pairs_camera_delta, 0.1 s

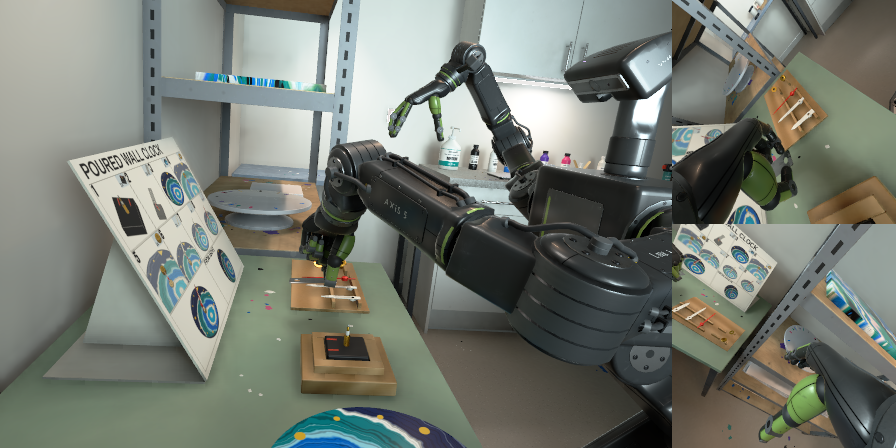R 202 -222 1125, -9 97 23, -99 -7 -8, 96, tips 15 -12 123, 21 106 124, 4 106 125, -13 107 122, -28 104 102. L -17 94 720, -25 95 18, 10 21 -97, 10, tips 18 -29 107, 18 -64 108, 6 -45 63, -10 -43 56, -22 -42 51. Base. Camera 1181, 9 -97 -24

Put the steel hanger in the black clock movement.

R: position x=+3 y=-1 z=-10 rotation rx=+0.6 ry=+0.0 rz=+0.1 | L: position x=+2 y=+2 z=-8 rotation rx=+0.6 ry=+0.0 rz=+0.1 grip=-10 thumb thumb_x=+0 thumb_y=-4 thumb_z=-2 index index_x=+1 index_y=+6 index_z=-3 middle middle_x=+0 middle_y=+0 middle_z=+0 ring ring_x=+0 ring_y=+0 ring_z=+0 little little_x=+0 little_y=+0 little_z=+0 | base forward=-8 left=+40 turn_left=+0.7
